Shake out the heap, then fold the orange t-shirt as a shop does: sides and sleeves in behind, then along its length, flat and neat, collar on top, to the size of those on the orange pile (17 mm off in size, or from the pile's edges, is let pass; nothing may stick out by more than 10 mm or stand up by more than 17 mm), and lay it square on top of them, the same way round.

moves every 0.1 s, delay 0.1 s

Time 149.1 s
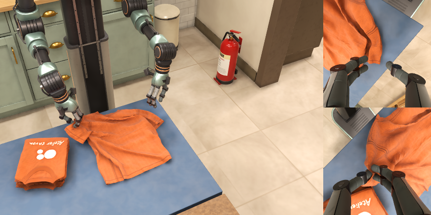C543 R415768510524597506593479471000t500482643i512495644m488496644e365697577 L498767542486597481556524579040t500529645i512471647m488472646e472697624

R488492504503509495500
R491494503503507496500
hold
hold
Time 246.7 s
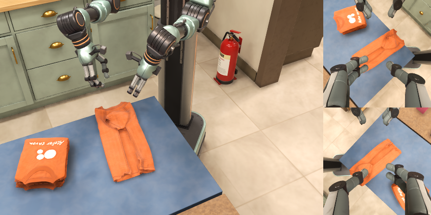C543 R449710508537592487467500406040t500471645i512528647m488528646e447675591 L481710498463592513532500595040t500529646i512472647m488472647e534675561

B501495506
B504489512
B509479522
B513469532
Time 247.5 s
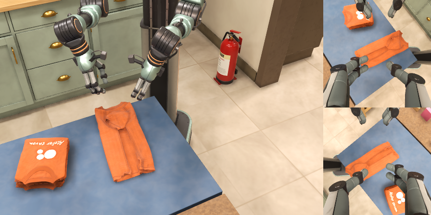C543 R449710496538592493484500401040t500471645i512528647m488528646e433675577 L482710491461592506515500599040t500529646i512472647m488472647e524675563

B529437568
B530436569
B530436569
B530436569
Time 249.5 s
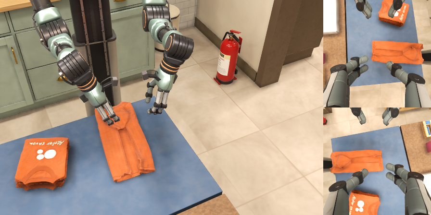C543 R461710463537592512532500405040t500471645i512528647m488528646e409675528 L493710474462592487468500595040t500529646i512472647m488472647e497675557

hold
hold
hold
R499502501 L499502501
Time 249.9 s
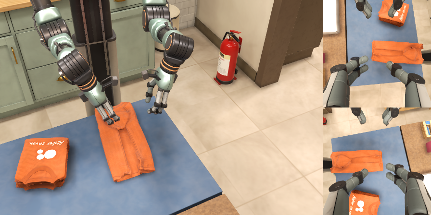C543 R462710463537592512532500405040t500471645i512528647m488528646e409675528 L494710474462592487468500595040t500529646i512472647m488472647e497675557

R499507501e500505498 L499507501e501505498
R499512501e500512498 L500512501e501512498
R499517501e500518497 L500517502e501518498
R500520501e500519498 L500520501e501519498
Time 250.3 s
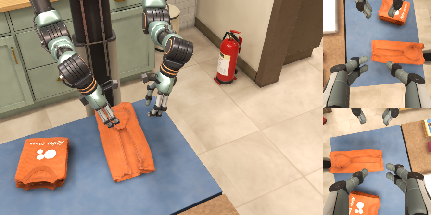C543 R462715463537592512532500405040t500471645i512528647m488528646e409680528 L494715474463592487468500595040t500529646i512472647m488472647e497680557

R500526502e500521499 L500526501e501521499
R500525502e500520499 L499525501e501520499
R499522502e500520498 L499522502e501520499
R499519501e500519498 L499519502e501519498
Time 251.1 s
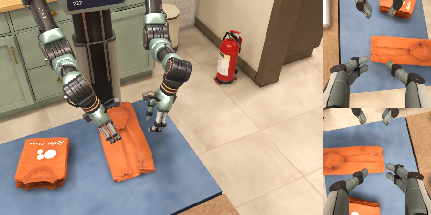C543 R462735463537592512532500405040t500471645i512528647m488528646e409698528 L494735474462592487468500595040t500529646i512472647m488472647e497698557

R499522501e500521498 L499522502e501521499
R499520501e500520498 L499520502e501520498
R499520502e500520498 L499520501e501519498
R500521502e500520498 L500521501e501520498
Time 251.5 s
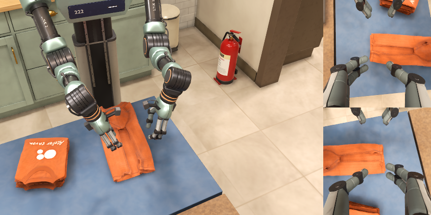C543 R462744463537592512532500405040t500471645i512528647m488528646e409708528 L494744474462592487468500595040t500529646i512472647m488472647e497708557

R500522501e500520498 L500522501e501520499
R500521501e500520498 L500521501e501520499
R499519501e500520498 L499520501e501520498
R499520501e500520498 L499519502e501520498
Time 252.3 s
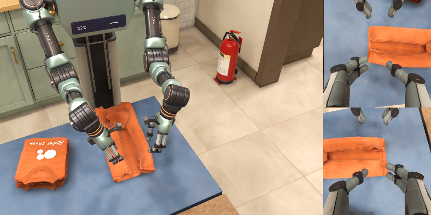C543 R462762463537592512532500405040t500471645i512528647m488528646e409726528 L494762474462592487468500595040t500529646i512472647m488472647e497726557

R499515501e501519497 L500515501e501519498
R499508501e501512497 L499509501e501512498
R500503502e500504498 L499503501e501504498
hold
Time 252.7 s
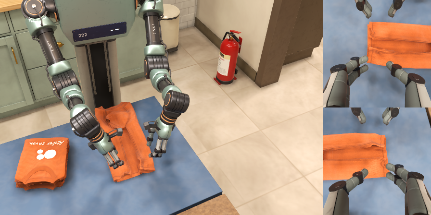C543 R462767463537592512532500405040t500471645i512528647m488528646e409732527 L494767474462592487468500595040t500529646i512472647m488472647e497732557

hold
R499500501
hold
L500500501
R500502499 L499502499
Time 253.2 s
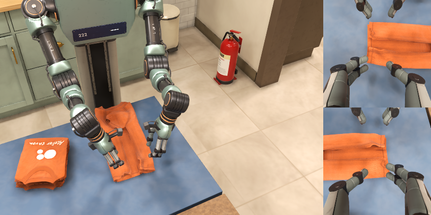C543 R462767463537592512532500405040t500471645i512528647m488528646e409732527 L494767474462592487468500595040t500529646i512472647m488472647e497732557

R500505497500500501500 L498505497501500499500
R501509494500500502500 L496509494501500498500
R501512491500500503500 L495513492502500498500
R501515491500500503500 L495516492502500498500
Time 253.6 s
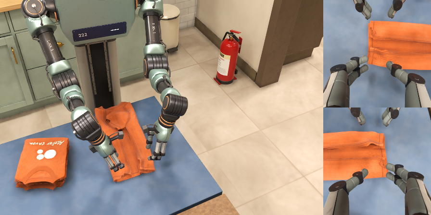C543 R462771461534593512532501405040t500471645i512528647m488528646e409729525 L492771472464593489468499595040t500529646i512472647m488472647e496729555

R500516491500500503500 L496516493502500497500
R500516494501500503500 L496516495502500497500
R500516495500499503500 L497517496502500497500
R500518497 L498518497
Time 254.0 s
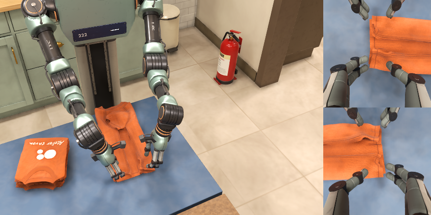C543 R462778457530594514532503405040t500471645i512528647m488528646e410724521 L491778469468594492468497595040t500529646i512472647m488472647e495725552

R500518498500500501500 L499518499
R500515499 L499515500
R500511500 L500511501
R499506502 L500506501
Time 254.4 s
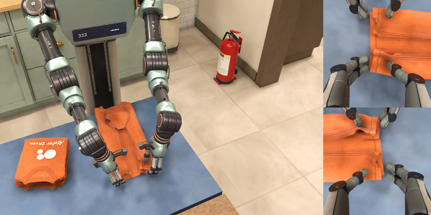C543 R462785456529595514532504405040t500471645i512528647m488528646e410721519 L491785468468595493468496595040t500529646i512472647m488472647e496724551

hold
hold
hold
hold
R499501504498500499500t500502500i500497500m500498501 L498502504499501500500t500497500i500503500m500502501
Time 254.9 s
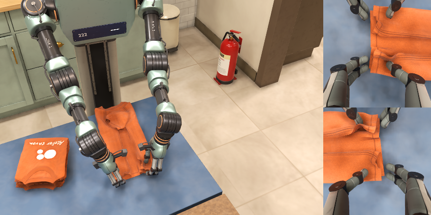C543 R462785456529595513532503405040t500471645i512528647m488528646e410722520 L491785467468595492468497595040t500529646i512472647m488473646e496724551

R499502506496500498500t500505500i500495500m500496501 L498503507497501499500t500495500i500505500m500504501
R498502508i500495500m500496500 L497503509t500495500i500505500m500504500
R498501508t500505500i500495500m500495500 L497503509t500495500i500505500m500505500
R498501506t500505500i500495500m500494500 L498502506t500495500i500505500m500506500
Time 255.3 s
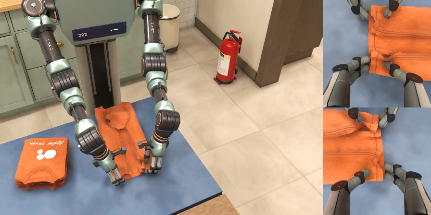C543 R462785458531595509532499405030t500477645i512522647m488525647e409728524 L490785470470595489468501595030t500523646i512478647m488475647e494729554

R499501505t500504500i500495500 L498502505t500495500i500505500
R499501505t500504500i500495500m500495500 L498502506t500495500i500505500m500505500
R499501506t500505500i500495500m500495500 L498502507t500495500i500505500m500505500
R498501506i500495500m500495500 L498502507t500495500i500505500m500505500
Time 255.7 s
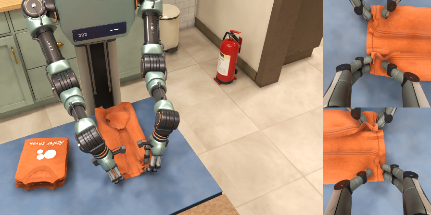C543 R461785459531595509532499405020t500481645i512517647m488521647e409730526 L490785471469595489469501595020t500518646i512483647m488478647e493730555

R498501506t500504500i500495500m500495500 L498502507t500495500i500505500m500505500
R498501506t500504500i500495500m500495500 L498502506t500495500i500506500m500505500
R499501506t500504500i500495500m500495500 L498502506t500495500i500506500m500505500
R499501505t500504500i500494500m500495500 L498502506t500495500i500506500m500505500
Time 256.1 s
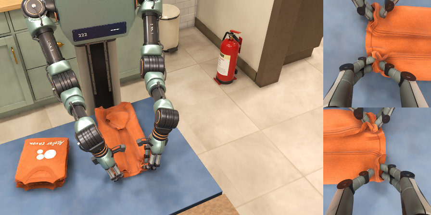C543 R461785461531595510532499405009t500487645i512511647m488515647e409732527 L489785472469595489468501595008t500512646i512489647m488483646e492732557

R499501504t500504500i500494500m500495500 L498502505t500495500i500506500m500505500
Rt500504500i500494500m500495500 Lt500494499i500506499m500505500
Rt500505500i500494499m500495500 Lt500494499i500507499m500505500
Rt500505500i500494499m500495500 L499502503t500494499i500507499m500505500
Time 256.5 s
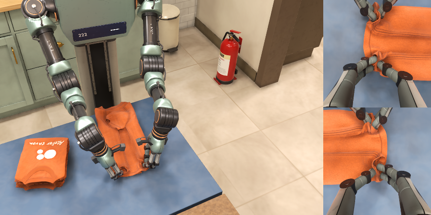C543 R461785461531595510532499405002t500490646i512506647m488512647e409732528 L489785473469595489468501595002t500508646i512492648m488486647e492733557

Rt500506500i500494500m500494500 Lt500499500i500507499m500505500
Rt500501499i500495499m500494499 Lt500499499i500503498m500506499
Rm500493500 Li500503498m500506500
Ri500495498m500493499 Lm500506500
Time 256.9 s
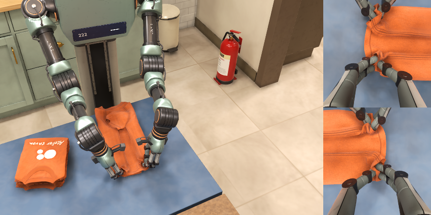C543 R461785461531595510532499405000t500489646i512504648m488509647e409732528 L489785473469595489468501595001t500509646i512493648m488489647e492733557

Rm500493499 Lm500506500
Rt500502499m500493499 Lm500507499
Rt500513494i500490495m500490495 Lm500507499
Rt500523488i500482490m500483491 Lm500508499
Rt500531481i500476485m500477486
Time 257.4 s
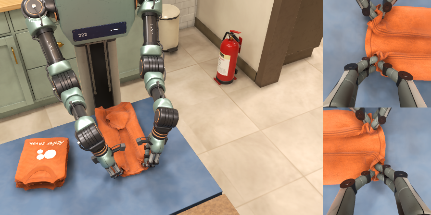C543 R461785461531595510532499405000t500489646i512503647m488505647e409732528 L489785473470595489468501595000t500510646i512493648m488492648e492733557

Ri500476486m500478487 Lm500506499
R499501502t500529482 Lt500487494i500511495m500511495
Lt500476487i500519490m500519490
Lt500469481i500525486m500525486
hold
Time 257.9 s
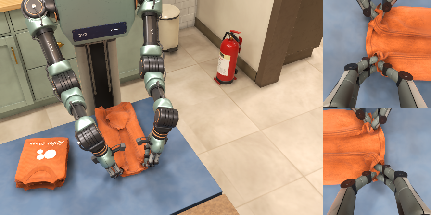C543 R461785461531595510532499405000t500491645i512502647m488504646e409732528 L489785473469595489469501595000t500508645i512494647m488495647e492733557

hold
Lt500472482m500523487
hold
R498499503500500499500 L499500504500500502500
R497496505501500497500 L498498507499499503500
R497491507501500495500t500527484i500478487m500480489 L498493509498499505500
R496487509501500493500t500522489i500482491m500484492 L497489511497500506500t500474484i500523488m500522488
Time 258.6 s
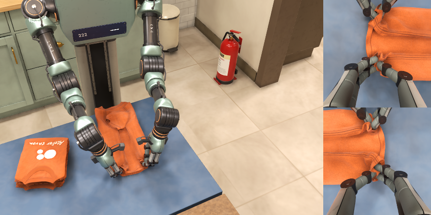C543 R460784463535593511532499405000t500491645i512502647m488504646e407735529 L488784474466593488468500595000t500507645i512494647m488495647e492736560

R496486511501500493500t500516493i500487494m500489495 L498487512496500506500t500479488i500519490m500517491
R495486511500500494500t500514493i500488494m500490495 L497487512496500505500t500485493i500514494m500512494
R495487512500500495500i500488494 L497487512496500504500t500486494i500513495m500511495
R495488512500500495500 L497488512497500504500i500513494
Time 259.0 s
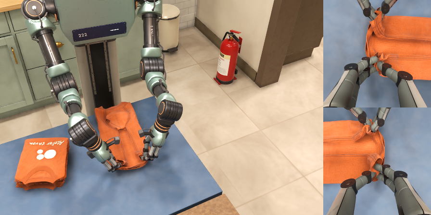C543 R459779466542590511532496405000t500490646i512502647m488505647e404740534 L487780478460590483468503595000t500508645i512494647m488495647e492741565

R496488512500500494500 L498488512497500504500t500486493
R496489512500500494500 L498488512497501505500
R496491511500500496500 L498491510497501504500
R497493508500499497500 L499493508498500503500
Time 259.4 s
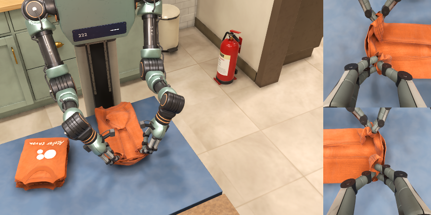C543 R457775471549587511531494405000t500490646i512502647m488504646e401744537 L487775483454587479468506595000t500508646i512494648m488494647e492744570

R499496505 L499496505
hold
hold
hold
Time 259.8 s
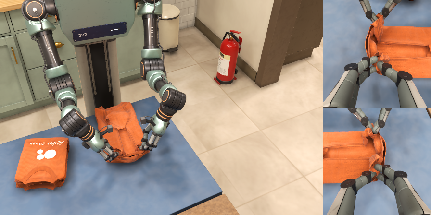C543 R457773472550586511532493406000t500490646i512502647m488504646e400744538 L486774484453585478468506594000t500508645i512494648m488494647e492745571

hold
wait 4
Re499496500 Le501496500
Re498493501 L500500501e501493501
R499500501e498490501 Le501490502
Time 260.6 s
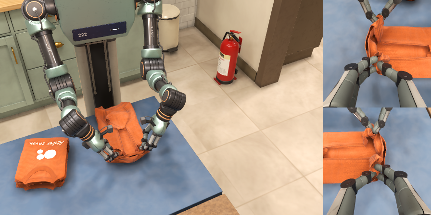C543 R457773472550586511532493406000t500490646i512502647m488504646e400743538 L486774484453585478468506594000t500508645i512494648m488494647e492744571

Re498489501 Le501489502
Re498487501 Le501487502
Re498486502 Le501486502
Re498484502 Le501483502
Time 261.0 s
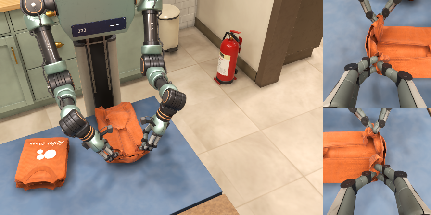C543 R457774472550586511532493406000t500490646i512502647m488504646e400738539 L486774484453585479468506594000t500508645i512494648m488494647e492739572

Re498482501 Le501482502
Re498481501 Le501481502
Re498480501 Le501480502
R500500501e498480500 Le502480501
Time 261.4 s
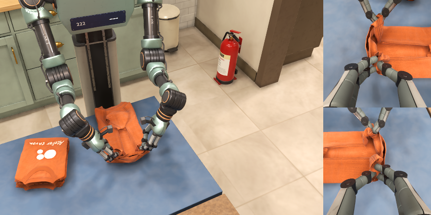C543 R457774472550586511532494406000t500490646i512502647m488504646e399731540 L486774484453585479468506594000t500508645i512494648m488494647e492731573

Re498480500 Le502480501
Re499480499 Le502480500
Re499479499 Le502479500
Re499479498 Le502478499
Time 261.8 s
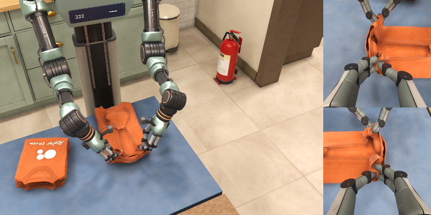C543 R457774472550586511532494406000t500490646i512502647m488504646e398723540 L486774484453585479468506594000t500508645i512494648m488494647e493723574

Re499478498 Le502477498
Re499477497 Le503477498
Re500477496 Le503476497
Re500477496 Le503477496
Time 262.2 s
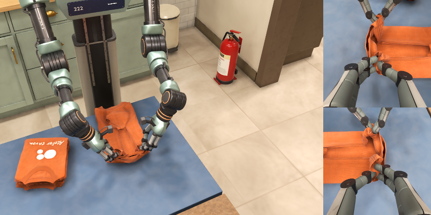C543 R457774472550586511532494406000t500490646i512502647m488504646e398714539 L486774484453585479468506594000t500508645i512494648m488494647e494715573

R499498501e500476495 Le503476496
Re500475494 Le504475495
Re501475493 L499498501e504475494
R500498501e501479494 Le503480494
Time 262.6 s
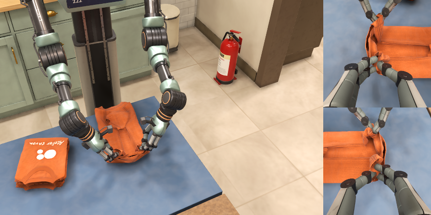C543 R457774472550586511532494406000t500490646i512502647m488504646e398704538 L486774484453585479468506594000t500508645i512494648m488494647e495705572

Re501485495 Le503485495
Re501489496 Le502489496
hold
hold
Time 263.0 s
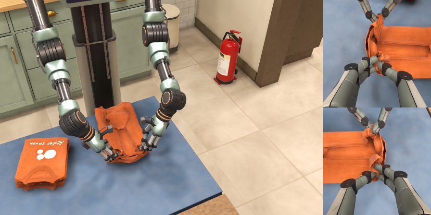C543 R457774472550586511532493406000t500490646i512502647m488504646e398700537 L486774484453585478468506594000t500508645i512494648m488494647e495701571

L500498501
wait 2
L500498502
R499495504499500499500 L499495504499500500500
R497491507499500498500 L499491508498500501500
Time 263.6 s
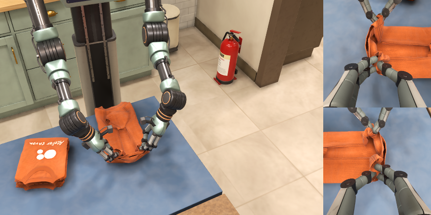C543 R457773472550586511532493406000t500490646i512502647m488504646e398701537 L486774484453585478468506594000t500508645i512494648m488494647e495701572

R495487512498500497500 L498486512496500501500
R494483515498500496500 L497482515495501501500
R493482517497500496500 L496481517495501501500
R493482516497500496500 L497481517496501502500
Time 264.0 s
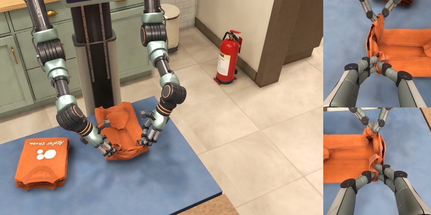C543 R455768477554584509532489406000t500490646i512502647m488504646e394707547 L485768489452584474468511594000t500508645i512494648m488494647e492707581

R494482516498499495500 L497482517496500502500
R494482516498499495500 L497482516495500502500
R494483516497500496500 L496483516495501502500
R494483517497500496500 L496483517495501501500
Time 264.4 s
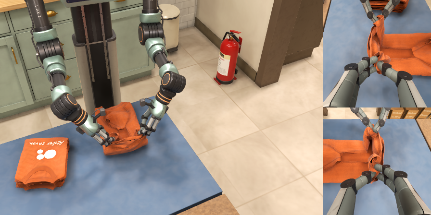C543 R453761483559580506531484406000t500490646i512502647m488504646e390711556 L484761495450580469468516593000t500508645i512494648m488494647e490712591

R495483517497499496500 L495482516496501501500
R495482516497499497500 L495482516496501501500
R495482516497499497500 L495482515496500501500
R495482515497500497500 L495482516496500501500
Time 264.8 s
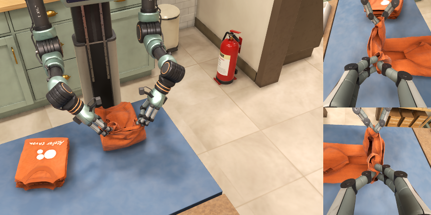C543 R450754489563578502531478408000t500490646i512502647m488504646e387714564 L482754501448578464469522593000t500508645i512494648m488494647e487714599

R495483516498500497500 L495482516495501501500
R495484517497499496500 L495484517495501501500
R494486519497499496500 L494487519495501501500
R493490521496499496500 L493490520495501500500
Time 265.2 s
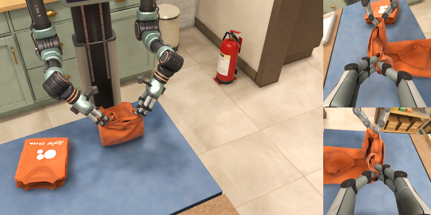C543 R448747497567574499530472409000t500490646i512502647m488504646e384716572 L480747509447574459469528591000t500507645i512494648m488494647e485715607

R493496522495499497500 L493496522494500499500
R493502522493500497500 L493501522493500499500
R493507522493500497500 L493507521493500499500
R494510521494500497500 L494510520493500498500
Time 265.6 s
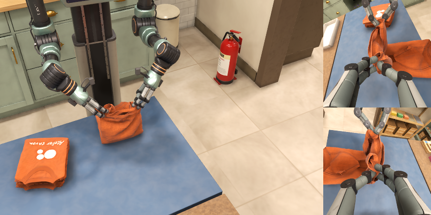C543 R446747504570571494529464412000t500490646i512502647m488504646e380716585 L478746516448571453470536588000t500507645i512494648m488494647e481716619

R494512519494500498500 L494513519494500498500
R494514519494500498500 L494514518494500498500
R495514519494500498500 L494514518494500498500
R495515519494500498500 L494515518494500498500
